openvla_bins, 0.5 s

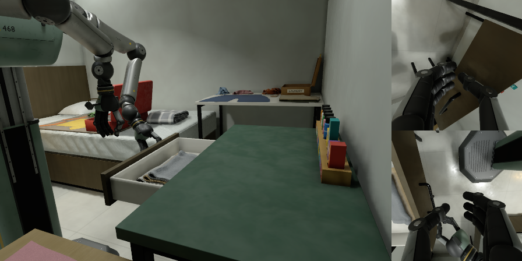R -326 6 963, 5 97 25, -92 -5 39, 26, tips 0 -23 145, 23 21 147, 0 21 147, -23 21 147. L -177 95 1113, 58 77 -28, 76 -63 -14, 3, tips 0 11 145, 23 -10 147, 0 -10 146, -23 -10 147. Base. Camera 1121, -5 -97 -25

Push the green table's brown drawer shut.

128 128 128 128 128 128 53 128 128 128 128 128 128 128 128 128 128 128 128 140 129 123 128 128 128 6 128 128 128 128 128 128 128 128 128 128 128 128 128 128 128
